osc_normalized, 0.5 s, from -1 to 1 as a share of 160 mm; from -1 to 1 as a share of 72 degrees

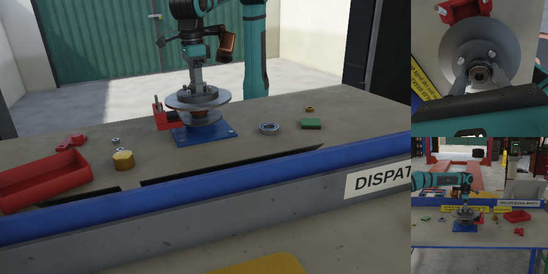R 388 -438 142, 0 1 -100, -98 21 0, 54. Camera 1168 -785 371, -82 38 -42, 45 89 -8

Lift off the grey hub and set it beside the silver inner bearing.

[-0.003, 0.073, 0.402, 0.000, 0.000, 0.000, 0.21]
